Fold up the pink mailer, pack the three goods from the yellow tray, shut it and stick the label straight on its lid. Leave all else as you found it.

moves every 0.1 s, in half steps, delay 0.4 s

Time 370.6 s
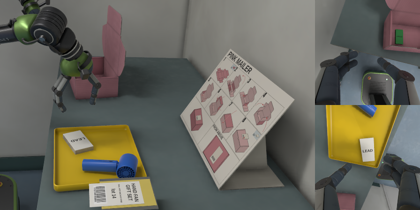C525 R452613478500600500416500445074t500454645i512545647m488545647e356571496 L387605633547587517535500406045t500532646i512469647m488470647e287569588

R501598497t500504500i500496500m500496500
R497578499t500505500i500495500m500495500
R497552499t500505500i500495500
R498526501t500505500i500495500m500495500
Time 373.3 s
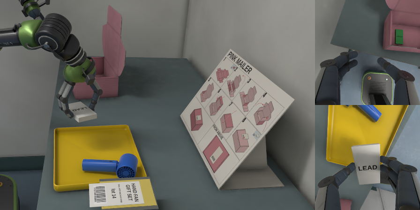C525 R455614476501600492423496436052t500465645i512535647m488535647e359571495 L387605633547587517535500406045t500532646i512469647m488470647e287569588

R518500495473460496500
R518500495473460496500
R519502497474460498500
R518500499474460498500
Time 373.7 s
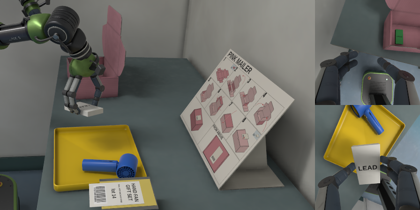C525 R458613475505598479438487423052t500465645i512535647m488535647e361570495 L387605633547587517535500406045t500532646i512469647m488470647e287569588

R518500499475460500500
R520498503475460500500
R519498506477460499500
R520498507477460499500
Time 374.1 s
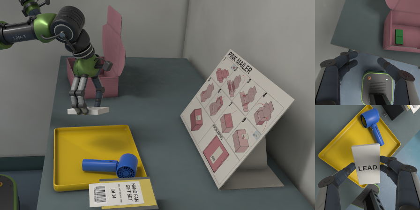C525 R462613473514592464460472412052t500465645i512535647m488535647e363570495 L387605633547587517535500406045t500532646i512469647m488470647e287569588

R519498510477460499500
R520498512478458501500
R520496516478458501500
R520496516479458503500
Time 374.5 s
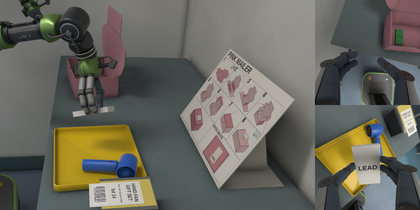C525 R465613474523587457480461410052t500465645i512535647m488535647e365570496 L387605633547587517535500406045t500532646i512469647m488470647e287569588

R519496519479458503500
R520496521479458503500
R520496521481458503500
R521494523481456503500
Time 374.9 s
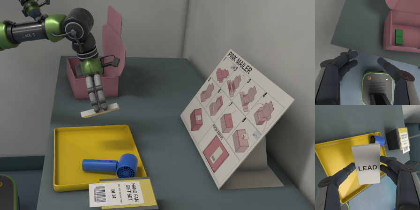C525 R470613476534581452502448414052t500465645i512535647m488535647e366570497 L387605633547587517535500406045t500532646i512469647m488470647e287569588

R519494522481456503500
R518496524480456504500
R516498525480458504500
R515498528481458506500
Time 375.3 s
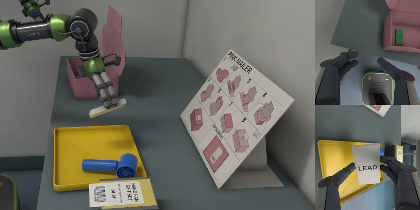C525 R474612480547575453527438427052t500465645i512535647m488535647e367569498 L387605633547587517535500406045t500532646i512469647m488470647e287569588

R512498530482458505500
R510500531483456507500
R507500535484456509500
R507502537484456509500
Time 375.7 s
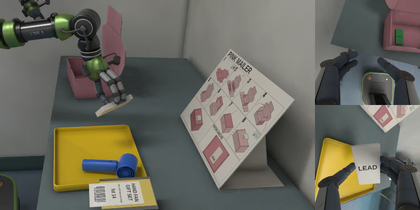C525 R478612484556571458546431444052t500465645i512535647m488535647e369569499 L387605633547587517535500406045t500532646i512469647m488470647e287569588

R507502537482458510500
R505502538482458510500
R505500538484456509500
R505502538485456510500
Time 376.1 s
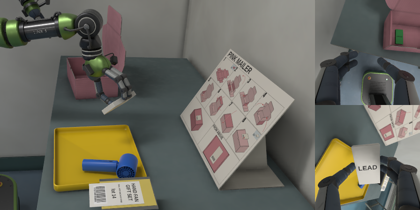C525 R480612490562570466560429463052t500465645i512535647m488535647e369569500 L387605633547587517535500406045t500532646i512469647m488470647e287569588

R503502539485456510500
R503502539483458511500
R500504538483458511500
R499504539483458511500
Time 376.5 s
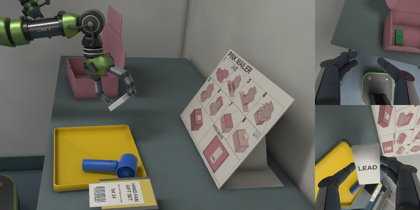C525 R481612497566571475570430487052t500465645i512535647m488535647e371568501 L387605633547587517535500406045t500532646i512469647m488470647e287569588

R496504539486456512500
R494504540486456512500
R491504539485458515500
R489506538485458515500
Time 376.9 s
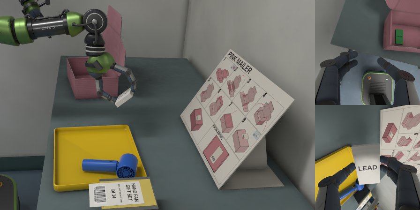C525 R482614505566574487575436516052t500465645i512535647m488535647e373568503 L387605633547587517535500406045t500532646i512469647m488470647e287569588

R485508540485458515500
R483508539486458517500
R481506540486458517500
R480504538484458518500
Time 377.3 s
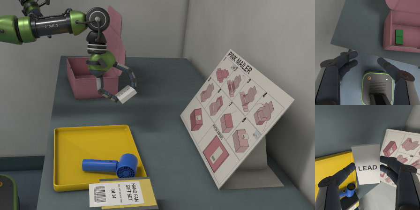C525 R481614511563578496573443538052t500465645i512535647m488535647e374567504 L387605633547587517535500406045t500532646i512469647m488470647e287569588

R477506537485458519500
R475506538485460519500
R474506537487460518500
R473506538487460518500
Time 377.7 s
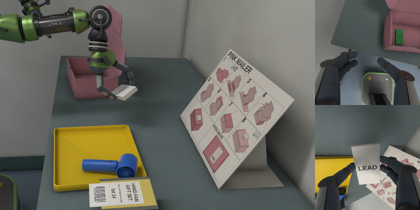C525 R479616518554584504565455561052t500465645i512535647m488535647e376567506 L387605633547587517535500406045t500532646i512469647m488470647e287569588

R470504537486460521500
R470504537486460521500
R468502538486460521500
R466502539486460521500
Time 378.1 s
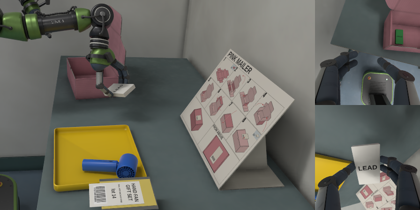C525 R474618525543590509552468579052t500465645i512535647m488535647e377566509 L387605633547587517535500406045t500532646i512469647m488470647e287569588

R465500540485460522500
R466498541486460521500
R464496547486460521500
R461496553486460521500
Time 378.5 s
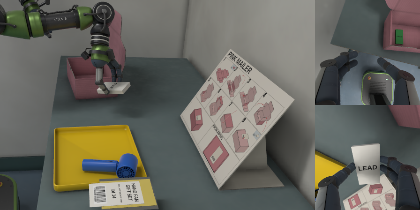C525 R468619532527596510532482593052t500465645i512535647m488535647e378565512 L387605633547587517535500406045t500532646i512469647m488470647e287569588

R458496569488460520500
R455496586489460517500
R454494604492462511500
R452494617495466507500
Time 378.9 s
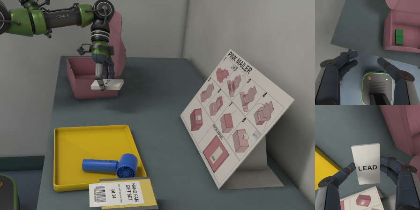C525 R462619541512599506510493599052t500465645i512535647m488535647e379564517 L387605633547587517535500406045t500532646i512469647m488470647e287569588

R448494622496468505500
R443494622497470504500
R437494618499470503500
R438494611499472503500
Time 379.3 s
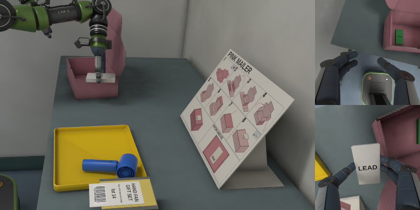C525 R454618557503600502487499599052t500465645i512535647m488535647e380562524 L387605633547587517535500406045t500532646i512469647m488470647e287569588

R454496575499480503500
R477496537
hold
hold
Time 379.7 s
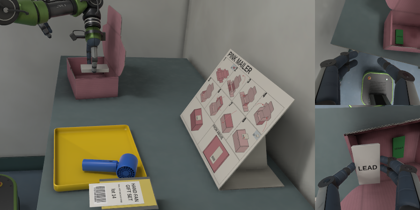C525 R444618579501600500469500595052t500465645i512535647m488535647e378559533 L387605633547587517535500406045t500532646i512469647m488470647e287569588

hold
hold
hold
hold
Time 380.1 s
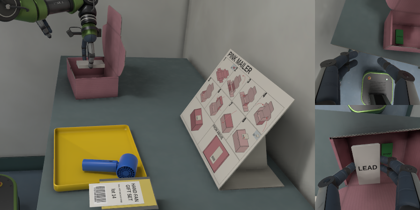C525 R441617584500600499465501594052t500465645i512535647m488535647e377558536 L387605633547587517535500406045t500532646i512469647m488470647e287569588

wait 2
R505522497
R510546501
R513576502
R508590502
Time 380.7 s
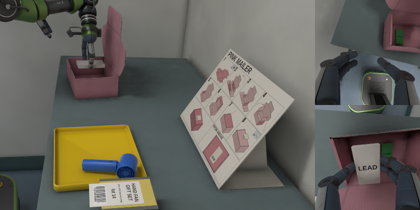C525 R441617584500600500465500594052t500465645i512535647m488535647e377558536 L387605633547587517535500406045t500532646i512469647m488470647e287569588

R504592500
R502580499
R499560498
R499542498t500506500i500494499m500494499
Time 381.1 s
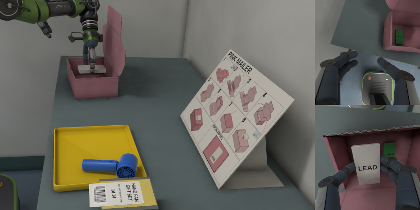C525 R443626584500600499465500594052t500465645i512535647m488535647e380556538 L387605633547587517535500406045t500532646i512469647m488470647e287569588

R499524498t500502500i500498500m500498500
R499510498t500499500i500501500m500501500
Rt500498500i500502500m500502500
Rt500497500i500504500m500504500
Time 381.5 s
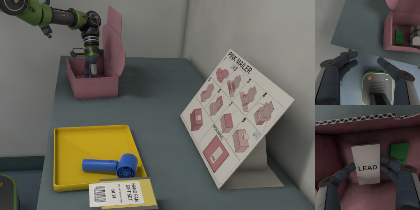C525 R444639584500600500465500594052t500465645i512535647m488535647e383553541 L387605633547587517535500406045t500532646i512469647m488470647e287569588

Rt500496500i500505500m500505500
Rt500496500i500504500
hold
hold
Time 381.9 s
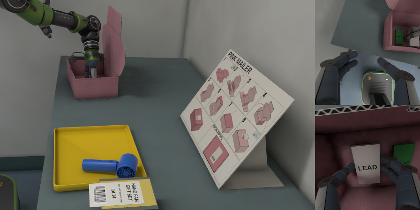C525 R444642584500600500465500594056t500463645i512536647m488536647e384552542 L387605633547587517535500406045t500532646i512469647m488470647e287569588

hold
R495454498
R491408496
R486374492
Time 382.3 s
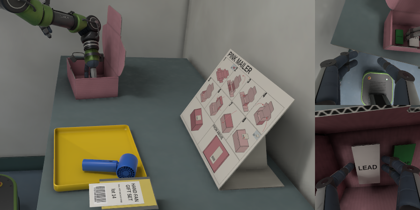C525 R444642584500600500465500594064t500459645i512540647m488540647e384552542 L387605633547587517535500406045t500532646i512469647m488470647e287569588

R488372486t500503500i500497500m500497500
R501396477500502500500t500504500
R517430468501504502500t500503500i500497500
R531462460501504502500t500502500
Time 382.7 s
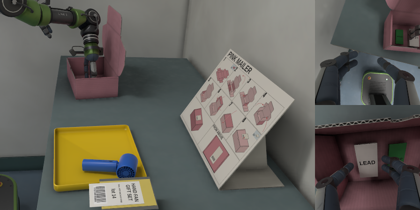C525 R443633584500600500465500594065t500459645i512540647m488541647e381555539 L387605633547587517535500406045t500532646i512469647m488470647e287569588

R541482455501506502500t500505499i500495499m500495499
R554492436500508500500t500501500i500499500m500499500
R567494418503508501500t500504500i500497500m500497500
R575496403503510501500t500501500m500498500
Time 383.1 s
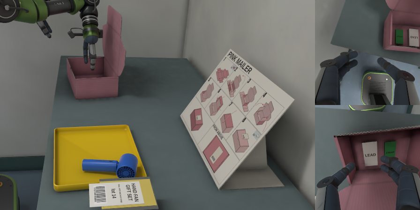C525 R445616579500600501467499594059t500462645i512538647m488538647e378559534 L387605633547587517535500406045t500532646i512469647m488470647e287569588

R574494394503510501500t500503500
R571494388502512499500t500500501i500500501m500499500
R567494384502512499500i500499500m500499500
R563494382500512500500t500499500
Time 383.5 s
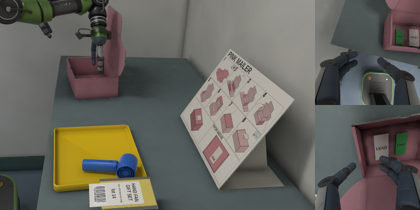C525 R454615569499600501471498596053t500465645i512535646m488536647e381559531 L387605633547587517535500406045t500532646i512469647m488470647e287569588

R558494380500510500500
R551494377499510498500
R548494374499510498500
R541494371499510498500
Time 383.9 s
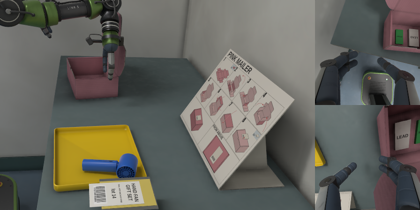C525 R468614547499600503478497598051t500466646i512534647m488534646e388558522 L387605633547587517535500406045t500532646i512469647m488470647e287569588

R534492370499510498500
R529492368499510498500
R522492369499512498500
R517492368499512498500
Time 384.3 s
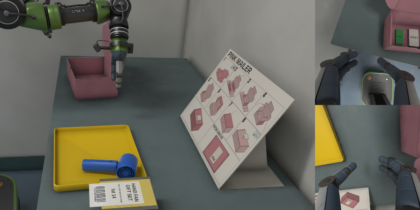C525 R477613525499600503484497599051t500465645i512533647m488534646e392558514 L387605633547587517535500406045t500532646i512469647m488470647e287569588

R513492368497510499500
R507492366497510499500
R501492368497510499500
R494494367497510499500
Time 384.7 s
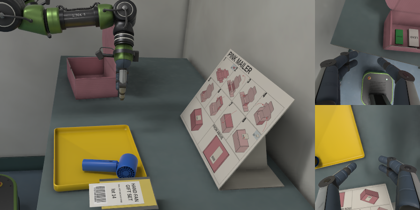C525 R481612502500600503491497600051t500465645i512533647m488534646e394558506 L387605633547587517535500406045t500532646i512469647m488470647e287569588

R489492367497510499500
R483492368497510499500
R477492369496510500500
R472492369496510500500
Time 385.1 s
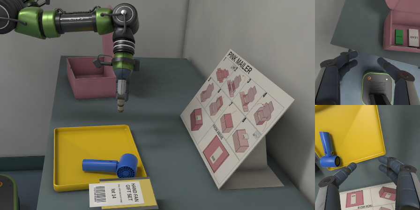C525 R482612482500600503496497600051t500465645i512533647m488534646e395557500 L387605633547587517535500406045t500532646i512469647m488470647e287569588

R470492378496510500500
R477494415
R486496458
hold
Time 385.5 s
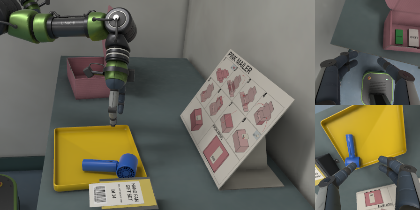C525 R479610455500600501503499600051t500465645i512533647m488534646e395557489 L387604633547587517535500406045t500532646i512469647m488470647e287569588

hold
hold
hold
hold
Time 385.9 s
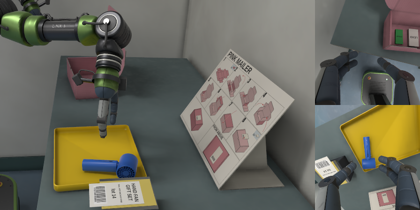C525 R476610444500600500506500600051t500465645i512533647m488534646e394557486 L387604632547587517535500406045t500532646i512469647m488470647e287569588

R497498504
hold
hold
hold
R496498502
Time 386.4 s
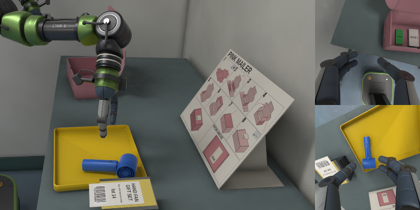C525 R476610444500600500506500600051t500465645i512533647m488534646e394557486 L387604633547587517535500406045t500532646i512469647m488470647e287569588

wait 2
R498532501
R498566501
R498594501
R498598501500498500500
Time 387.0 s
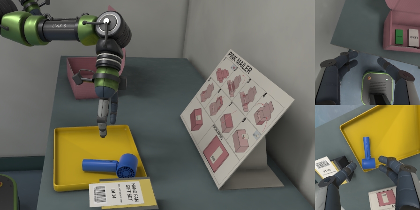C525 R476610445500600500506500600051t500465645i512533647m488534646e394557486 L387604633547587517535500406045t500532646i512469647m488470647e287569588

R498600501
R496596500t500504500i500496500m500496500
R496576500t500505500i500495500m500495500
R496552500i500495500m500495500
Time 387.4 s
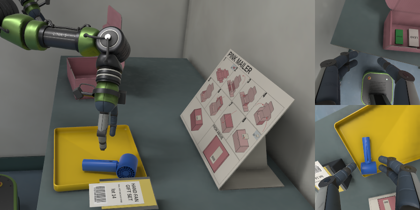C525 R476624445500600500506500600051t500465645i512533647m488534646e395556486 L387604633547587517535500406045t500532646i512469647m488470647e287569588

R498524501t500505500i500495500m500495500
R498510501t500505500i500495500m500495500
Rt500505500i500495500m500495500
Rt500505500i500495500m500495500
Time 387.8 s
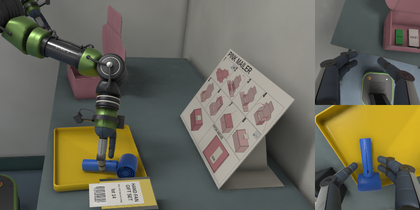C525 R476637445499600500505500600044t500469645i512530647m488530647e398554485 L387604633547587517535500406045t500532646i512469647m488470647e287569588

Rt500505500i500495500m500495500
Rt500505500i500495500m500495500
Rt500505500i500495500m500495500
Rt500505500i500495500m500495500
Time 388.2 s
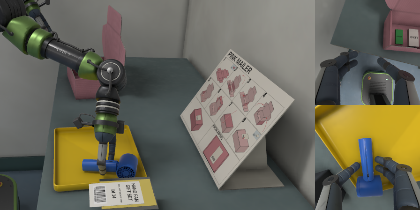C525 R476640445500600500505500600032t500475645i512524647m488524647e399553484 L387604633547587517535500406045t500532646i512469647m488470647e287569588

Rt500499500i500499500m500498500
Rt500506498i500496499m500496499
Rt500512495i500491497m500492497
R498494501t500517493i500488495m500488495
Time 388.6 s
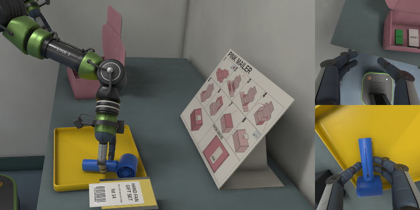C525 R476640445500600500505500600023t500480646i512520647m488520647e399553484 L387604633547587517535500406045t500532646i512469647m488470647e287569588

R498478501
R498456501i500487495m500487495
R496424502
R496396502
R497376506500498500500
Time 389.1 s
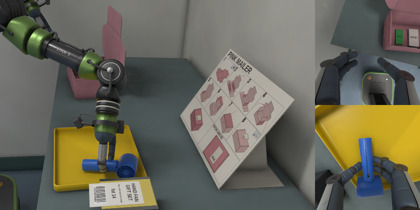C525 R476640445500600500505500600020t500481644i512519646m488519646e399553484 L387604633547587517535500406045t500532646i512469647m488470647e287569588

R498376517502494499500
R501410552503482501500
R500452589504470503500
R499488616505460504500
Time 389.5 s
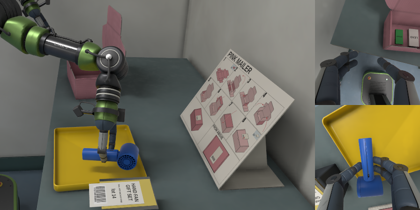C525 R476626445500600500505500600020t500481644i512519646m488519646e394557486 L387604633547587517535500406045t500532646i512469647m488470647e287569588

R498506626504456503500
R494514626505454502500
R486516626505454502500
R480516622505454502500
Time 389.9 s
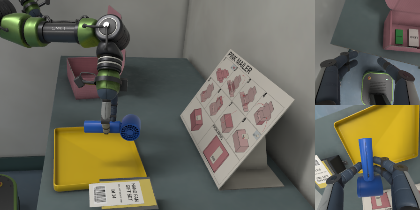C525 R477613452500600501496499600020t500481644i512519646m488519646e392559489 L387604633547587517535500406045t500532646i512469647m488470647e287569588

R476514620503454501500
R473514617503454501500
R470512616503454501500
R469508615504454503500
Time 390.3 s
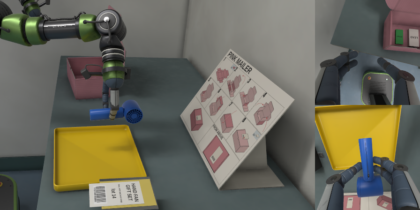C525 R476614474497600503469496595020t500481644i512519646m488519646e386562496 L387605633547587517535500406045t500532646i512469647m488470647e287569588

R469506615503454501500
R469502615503454501500
R471500614503454501500
R470498612503454501500
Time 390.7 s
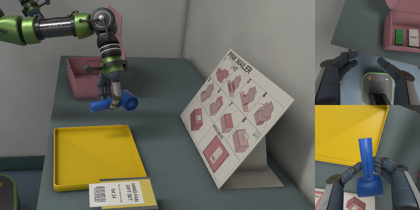C525 R472617495496600503444495583020t500481644i512519646m488519646e378566502 L387604633547587517535500406045t500532646i512469647m488470647e287569588

R472496613502454499500
R472494616502454499500
R472492616503454496500
R470488616503454496500
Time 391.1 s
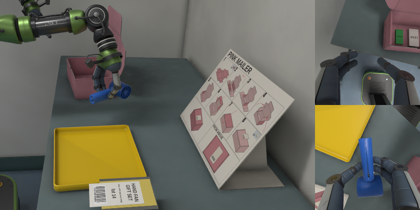C525 R467618515494600503423494564020t500481644i512519646m488519646e373567506 L387605633547587517535500406045t500532646i512469647m488470647e287569588

R466486618503454496500
R464486618501454497500
R459486618502454499500
R457486617501454497500
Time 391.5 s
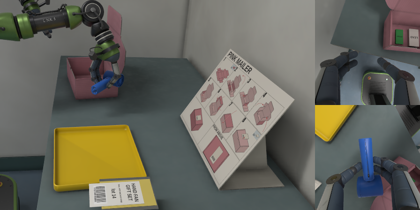C525 R463618535494600501409494540020t500481644i512519646m488519646e370568510 L387605633547587517535500406045t500532646i512469647m488470647e287569588

R452486617503454496500t500514495
R447486615503454496500
R441484614503454496500
R436484612503454496500
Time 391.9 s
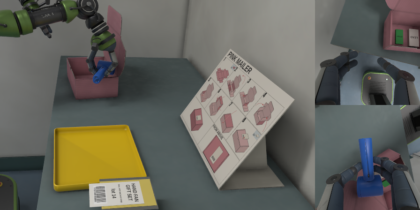C525 R457615556496600500401496513020t500481644i512519646m488519646e368568514 L387605633547587517535500406045t500532646i512469647m488470647e287569588

R435486603502456495500
R454490570503470496500
R475494534
hold
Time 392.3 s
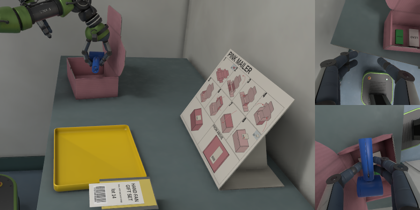C525 R448613577498600499401498485020t500481644i512519646m488519646e367567519 L387605633547587517535500406045t500532646i512469647m488470647e287569588

hold
R499498498
hold
hold
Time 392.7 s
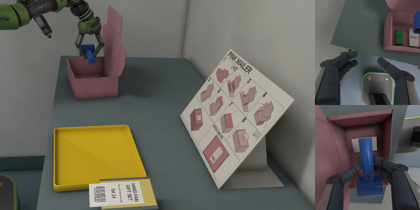C525 R440612591500600500406500465020t500481644i512519646m488519646e365567522 L387605633547587517535500406045t500532646i512469647m488470647e287569588

R499498498
hold
R500498496
hold
hold
